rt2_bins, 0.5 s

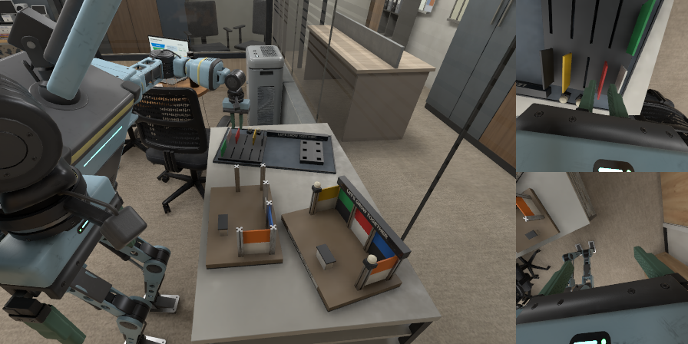R 378 -353 394, 0 1 -100, 0 -100 -1, 110. L 395 549 97, -1 0 -100, -100 5 1, 23. Base. Camera 577 -501 699, -6 77 -63, 100 9 1

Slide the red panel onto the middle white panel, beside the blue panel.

0 128 128 128 128 128 128 0 126 136 119 128 128 128 202 128 128 128
